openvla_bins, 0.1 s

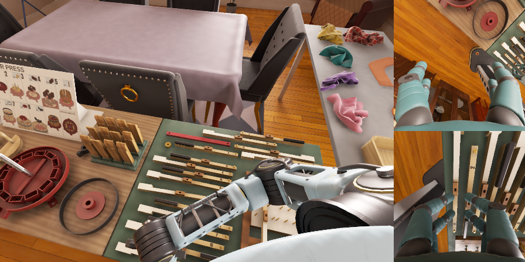R -78 352 545, 1 61 79, 17 -78 60, 17, tips 18 -16 131, 19 16 131, -19 16 131, -19 -16 131. L -489 204 294, 0 61 79, 91 -32 25, 112, tips 19 66 131, 19 -66 131, -19 -66 131, -19 66 131. Base. Camera 729, 0 -61 -79

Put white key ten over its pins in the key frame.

126 131 131 128 129 129 38 128 128 128 128 128 128 128 128 128 128 128 128 128 128 128 128 128 128 255 128 128 128 128 128 128 128 128 128 128 128 128 128 128 128
